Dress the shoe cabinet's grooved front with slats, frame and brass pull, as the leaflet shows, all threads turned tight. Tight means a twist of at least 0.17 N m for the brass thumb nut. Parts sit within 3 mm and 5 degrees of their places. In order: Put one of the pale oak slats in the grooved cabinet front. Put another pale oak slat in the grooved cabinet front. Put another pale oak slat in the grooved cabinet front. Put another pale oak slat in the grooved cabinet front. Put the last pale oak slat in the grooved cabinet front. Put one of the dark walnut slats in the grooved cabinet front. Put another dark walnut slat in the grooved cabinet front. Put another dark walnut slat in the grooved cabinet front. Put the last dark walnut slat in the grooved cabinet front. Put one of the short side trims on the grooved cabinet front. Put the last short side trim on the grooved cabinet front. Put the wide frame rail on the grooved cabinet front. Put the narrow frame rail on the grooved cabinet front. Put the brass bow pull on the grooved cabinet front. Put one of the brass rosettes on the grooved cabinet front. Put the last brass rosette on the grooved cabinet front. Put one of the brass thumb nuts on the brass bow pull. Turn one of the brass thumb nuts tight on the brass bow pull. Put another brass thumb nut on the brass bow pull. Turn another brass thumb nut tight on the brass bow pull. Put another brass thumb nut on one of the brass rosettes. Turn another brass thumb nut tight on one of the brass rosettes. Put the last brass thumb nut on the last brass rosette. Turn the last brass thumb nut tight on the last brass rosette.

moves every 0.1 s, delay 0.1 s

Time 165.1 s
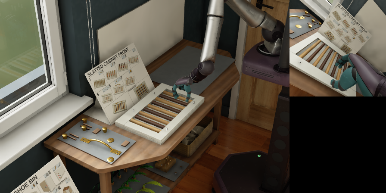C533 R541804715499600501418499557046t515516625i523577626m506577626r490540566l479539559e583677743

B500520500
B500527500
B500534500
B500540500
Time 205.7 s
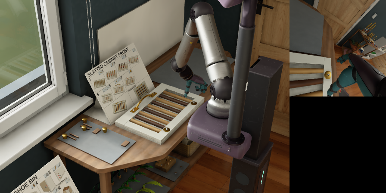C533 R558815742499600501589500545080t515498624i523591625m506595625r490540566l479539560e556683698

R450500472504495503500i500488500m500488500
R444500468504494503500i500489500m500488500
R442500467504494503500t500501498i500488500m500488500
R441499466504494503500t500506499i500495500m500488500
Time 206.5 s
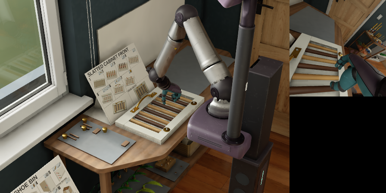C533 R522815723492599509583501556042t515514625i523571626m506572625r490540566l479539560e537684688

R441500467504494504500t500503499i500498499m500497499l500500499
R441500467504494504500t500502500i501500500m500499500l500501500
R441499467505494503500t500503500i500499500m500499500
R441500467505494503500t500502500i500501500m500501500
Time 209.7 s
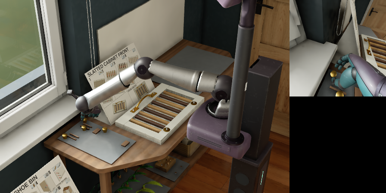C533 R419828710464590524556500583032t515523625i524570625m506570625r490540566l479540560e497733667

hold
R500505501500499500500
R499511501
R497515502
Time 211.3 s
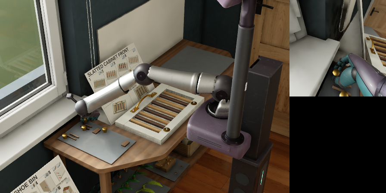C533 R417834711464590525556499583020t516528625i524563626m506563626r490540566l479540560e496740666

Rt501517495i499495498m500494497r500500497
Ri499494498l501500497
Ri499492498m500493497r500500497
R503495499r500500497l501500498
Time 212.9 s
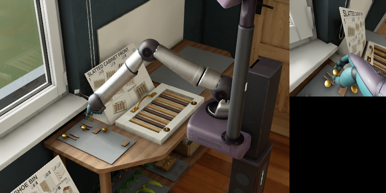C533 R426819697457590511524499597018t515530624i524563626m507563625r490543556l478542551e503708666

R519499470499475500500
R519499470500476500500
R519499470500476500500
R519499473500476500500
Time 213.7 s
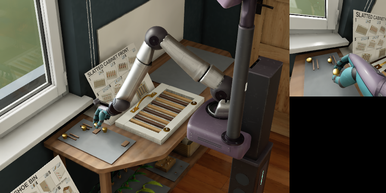C533 R438819679459590486467500595018t515530624i524563626m507563625r490543556l478542551e510695666

R519499496500475500500
R519499502500475500500
R519499507499475500500
R519499512499475500500
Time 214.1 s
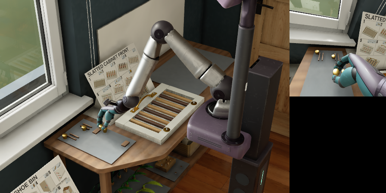C533 R445819678466590474439500579018t516530624i524563626m507563625r490543556l478542551e517695678

R519499517499475501500
R519499522500475501500
R519499527500475501500
R519498531500475500500
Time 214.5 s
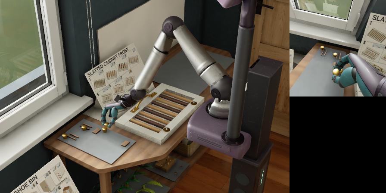C533 R450819684474590466421500561018t516530624i524563626m507563625r490543556l478542551e532698697

R520499532499476500500
R520498533499476501500
R519499534500476501500
R519498534500475501500
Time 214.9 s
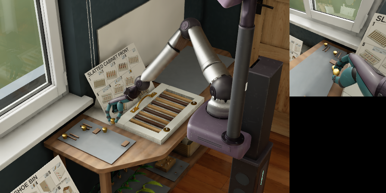C533 R458819695486590459406501533018t516530624i524563626m507563625r490543556l478542551e554712715

R518498534500475501500
R519498533500475501500
R519499532500476501500
R519499531499476500500
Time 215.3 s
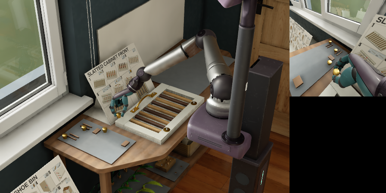C533 R463819705496590457400500509018t516530624i524563626m507563625r490543556l478542551e570731722

R519499530499476500500
R519499529499475500500
R519499529500475500500
R519499528500475500500
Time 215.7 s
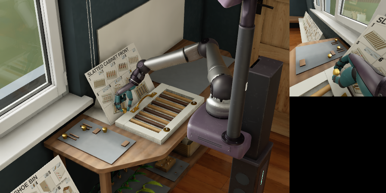C533 R470819715508590457402500481018t516530624i524563626m507563625r490543556l478542551e571741723

R518499529500475500500
R518500528500475500500
R517502526500477499500t503514496i498492497
R514509520500482499500
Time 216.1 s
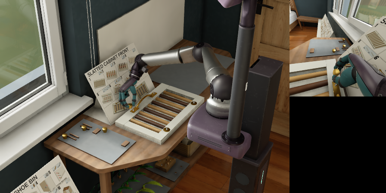C533 R477819725520590461411500454018t516530624i524563625m507563625r490543556l478542551e563746722

R509516512500488499500
R505515506
hold
hold
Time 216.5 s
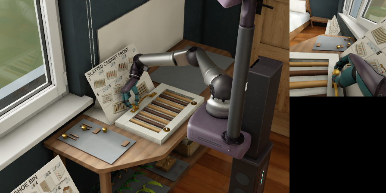C533 R479824729525590463417500445018t517530624i523563625m507563625r490543556l478542551e558750721

R501500499
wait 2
Rt500514496
hold
R499499499
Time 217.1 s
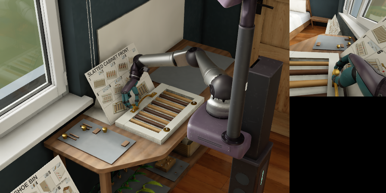C533 R479824729525590464417500445018t517530624i523563625m507563625r490543556l478542551e558750721

hold
hold
hold
hold
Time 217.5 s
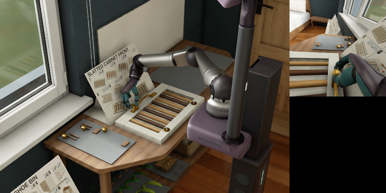C533 R479824729525590464417500445018t516530624i523563625m507563625r490543556l478542551e557750720

hold
R501499498e494491500
Re489481499
Re484475498
Re482476495
Re481478494
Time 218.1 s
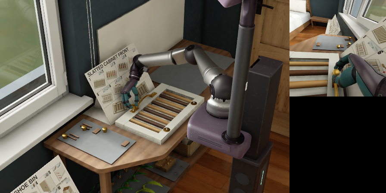C533 R479824728525590464417501445018t516530624i523563625m507563625r490543556l478542551e554743720

R500499500500500501500
hold
hold
hold
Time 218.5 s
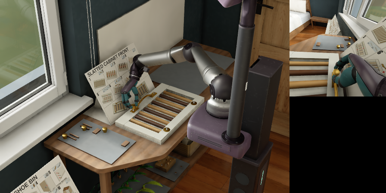C533 R479824728524590463417500445018t516530624i523563625m507563625r490543556l478542551e554743720

R501499499
Re478477492
Re451455479
hold
hold
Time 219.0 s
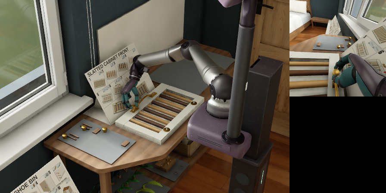C533 R479825727525589463417500444018t516530624i523563625m507563625r490543556l478542551e544733716

hold
hold
hold
R501502499
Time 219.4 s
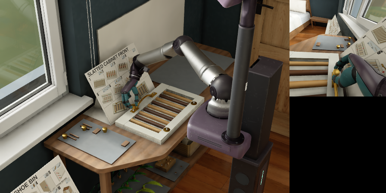C533 R479824728524590463417500445018t516530624i523563625m507563625r490543556l478542551e541731715

R502505499
R502507499t500514496i499493498
R502506499
R501504499
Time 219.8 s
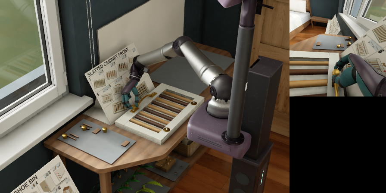C533 R479826728524590463417500445018t516530624i524563625m507563625r490543556l478542551e541733715

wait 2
Rt500511497i499495498m499495498
Rt500504499i500498499m500498499
Rt500499500i500501500m500501500
Rt500497500i500503500m501503500
Rt500495500i500505500m500505500
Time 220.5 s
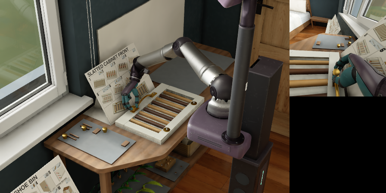C533 R479827728524590463417500445021t516529624i524564625m507565625r490543556l478542551e541733715

Rm500504500
Rr500499501l500499501
Rr500499502l500498504
Rr500498506l500499503
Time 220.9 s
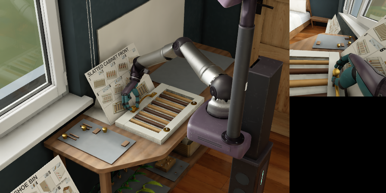C533 R479827728524590463417500445029t516525624i524569625m507569625r490542556l478541552e541733715

R501499499503500502500t499500500r500499504l501499506
R501499498506500504500r500497504
R502498497510500506500r500498503l501499504
R502498496513500509500r500499503l500500502
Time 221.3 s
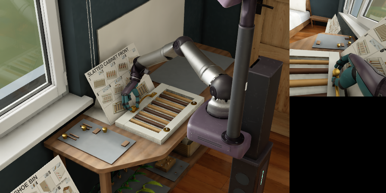C533 R479827728521592468417500445029t515524624i524569625m507569625r490539562l479539558e543729715

R503497497516500510500l500500501
R503497496517500511500r500500502
R503497496517500511500r500501502
R502498496516500511500
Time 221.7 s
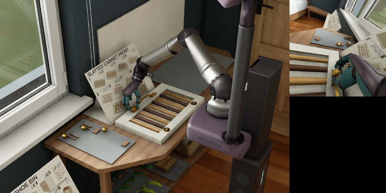C533 R479827728510599486417500445029t515524624i524569625m507569625r490539565l479539559e550718715

R502498497514500509500
R502499498510500507500
R502499498506500504500
R501499499
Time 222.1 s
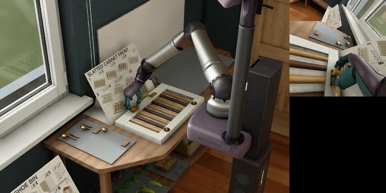C533 R479827728501600499417500445029t515524624i524569625m507569625r490540566l479539559e555713716

hold
Rt500505500i500496500m500495500
hold
Rt500505500i500496500m500495500
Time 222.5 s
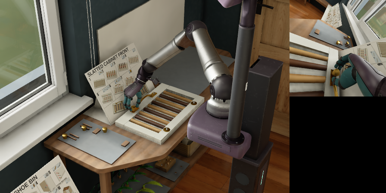C533 R479826728500600500417500445025t515527624i524567625m507567625r490540566l479539559e555713716

Rt500504500i500496500m500495500
Rt500499500i500496500m499500500
Ri500495500
Rt500504499i499499500m500497499
Rt501510498i499497499m500495499r500500498l500500499
Rt501509498i499498499r500500497l501500497
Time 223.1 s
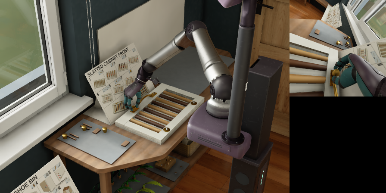C533 R479826728500600500417500445019t515529624i524563626m506563625r490540566l479539559e555713716

R501500499500503500500t501509498i499496499
R501500499500509500500t501509498m500495498r500500497
R500500499500527500500r500500497l500500498
R500500499500547500500l500500498
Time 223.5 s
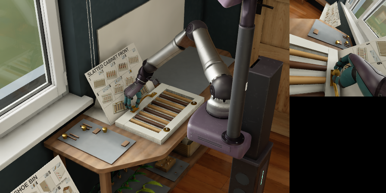C533 R479826728500600500411500454018t515529624i524562625m506563625r490540562l479539556e557712715

R500500500501562500500t501510497r500500497l500500498
R501500500501568500500t501512497i499496498m500495498r500500497l501501498
R501500500501569500500t501513496m500494498l500501498
R501500500501569500500t502514496r500501498l500501498e486493493
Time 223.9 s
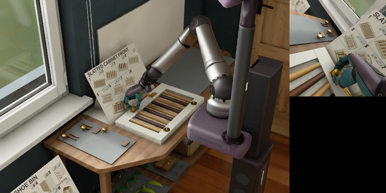C533 R479827728500600499403501525018t514529624i523562625m507562625r491540559l479540553e558704713

R501499500501569500500l500501498
R501499500501570500500
R501499500501570500500r499501499l500501499e458508488
R501499499501570499500
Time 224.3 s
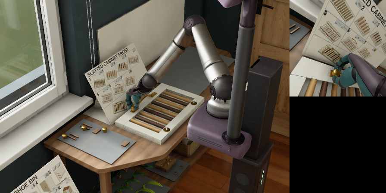C533 R479827728499600500460500592018t515529624i523562625m507562625r490541557l479541551e549705710

R501500499501569499500e457521490
R501500499500569499500t501514496i500496499r500502499
R501500499500570499500
R501499499500570499500
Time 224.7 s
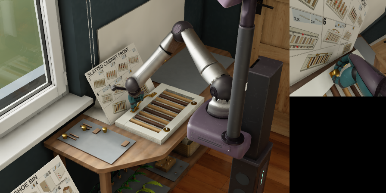C533 R479827728500600500528500596018t515529624i524562625m507562625r490543556l478542551e536712707

R501500499500570499500
R501500499500566500500t501510497i499497499m499495498
R501500499500547500500t500503499i500499499m500498499
Rt500499500i500501500m500501500
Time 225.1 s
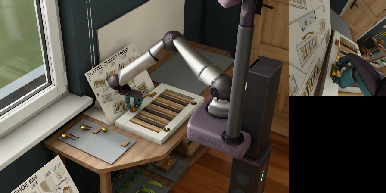C533 R479827728500600500586500551019t515528624i524562625m506562625r490543556l478542551e528723705

R500499499500507500500t500497500i500504500m500504500
R500499500500496500500t500496500i500504500m500504500
R500499500500475500500t500497500i500503500
R500499501500453500500t500499500m500503500r500498502l500499502
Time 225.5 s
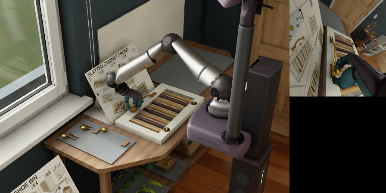C533 R479827728500600500586500551027t515525624i524566625m507566625r490543556l478542551e527723705

R501499500500437500500i500502501r500497504l501497503e522469505
R501499499500431500500r500498506l501498505
R501499499500429500500l500499503
R501499499500428500500r500500503l500500502
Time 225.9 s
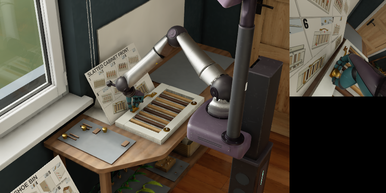C533 R479827728500600500528500596028t515525624i524568626m507568625r490540562l479539556e536712707

R501499498500428500500r500500502l500500502e540474509
R502500498499428500500r500500502
R502500498499429500500r500500502
R502499499499428501500r500500502l500500502e544493513
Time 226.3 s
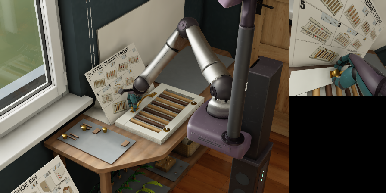C533 R479827728501600500440501580028t515525624i524568626m507568625r490540564l478539558e548704709

R502499499500428501500i499500500r500500502
R502499499500428501500
R502499500500429500500
R502499500499429500500e506519510
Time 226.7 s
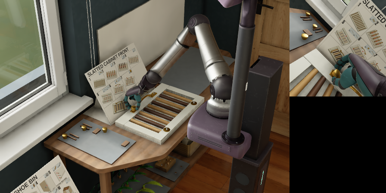C533 R479827727501600501400501509029t515525624i523568626m507568625r490540566l478539559e559705713

R502499501499429500500
R502500501499428500500t500505500i500495500m500495500
R502500501499428500500e473539506
R502500501499432500500i500494500m500495500
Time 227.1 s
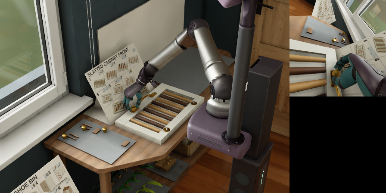C533 R479827727500600501419501441023t515527624i523565626m507565625r490540566l478539559e555714716

R502499501499451500500t500499500i500494500m500495500
R501499500499472500500i500494500m500499500
Rt500505499i500498499m500499499
R501499500500500500500t501511498i499496498m500496498r500500498l501500498
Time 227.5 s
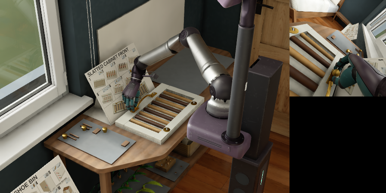C533 R479827727500600500452500412021t515527624i524561626m507563626r490540566l478539559e548721716

R500499501500522500500t501513497i499496498m499495498r500500497
R500499500500545500500t501508498l501501497
R500499500500563500500t501508498i499495498r500500497
R500499500500570500500m500495498r500500497l501500498
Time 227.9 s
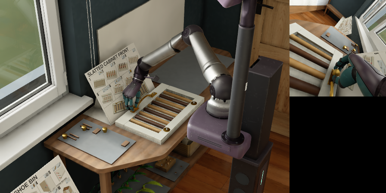C533 R479827727500600500422500437018t515529624i524562625m506563625r490540563l479540556e555715716

R500499500501572500500t500510497i499494498l500500498
R500499500501572500500t500511497m500495498r500500497l500500498
R501498500501572500500t501513496m500495498l500500498
R502498500501572500500r500501497l500501498e488487491
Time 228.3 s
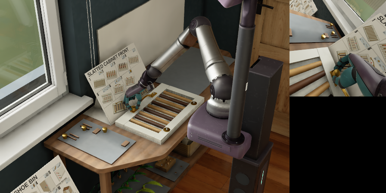C533 R479827727501600499401501515018t514528624i524561625m506562625r490540559l479540554e559705713

R502499500501572500500m500494498l500501498
R502499500501573500500t502513497
R501499500501572499500i499494498r499501498l500501499
R501499500501572499500e453511486
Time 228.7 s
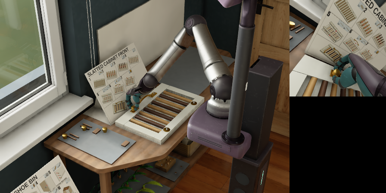C533 R479827728499600499445500584018t515529624i524561625m506562625r490541557l478541552e550704710

R501499499501572499500
R501499499501573499500
R501499499501573499500t500513497r500501499l500500499
R501499499500572499500e466537494
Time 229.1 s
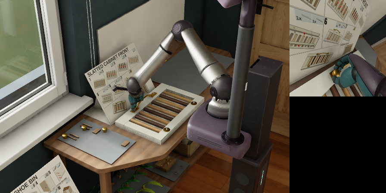C533 R479827728499600500526500597018t515529624i524561625m506562625r490542556l478542551e536711706

R501499499500572499500
R501499499499568499500
R501499498499548499500
R501499498499526499500
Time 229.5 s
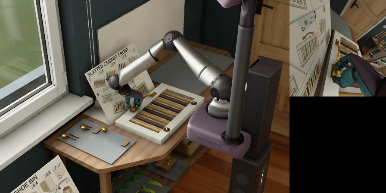C533 R479827728500600500586500551018t514529624i524561625m506562625r490543556l478542551e528723705

hold
R501499499500502500500
hold
hold
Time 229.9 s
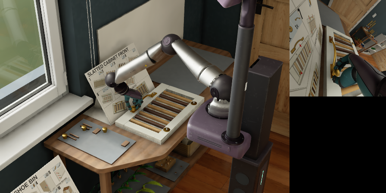C533 R479827728500600500590500543018t515529624i524561625m506562625r490543556l478542551e527724705

Rt501507498i499497499m500497499
R501499499500498500500t501500500i500500501m500499500
R501499499500497500500t500498500i500502500m500502500
R501499499500493500500t499496500i500504500m500504500
R501499500500474500500t499496500i500504499m500505500
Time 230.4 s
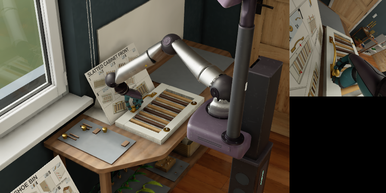C533 R479827727500600500589500546022t515527625i524564626m506564625r490543556l478542551e527724705

R500499500500453500500
R501499500500437500500t500499500i500503500r500499502l500499502
R501499499500431500500r500499504l500499503
R501499499500429500500t500501500r500498508l501498506
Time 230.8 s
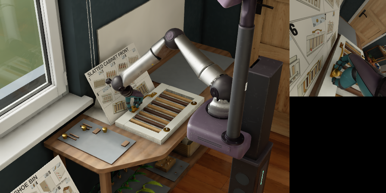C533 R479827728500600500547500588029t515524625i524568625m506568626r490542557l478541552e532714706

R501500499500428500500r500499506l501499503e535471508
R501499498499428500500r500500503
R501500498499428500500r500500502l500500502
R501499498499428501500r500500502e545488513
